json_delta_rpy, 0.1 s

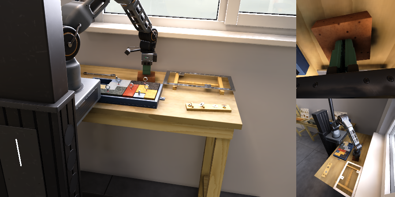R 517 -232 47, 0 0 -100, 99 15 0, 4. Base. Camera -794 -443 497, 90 14 -41, 17 -99 4

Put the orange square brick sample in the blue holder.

{"arm": {"position": {"x": 0.3, "y": -0.3, "z": 8.8}, "grip": 0.00}}
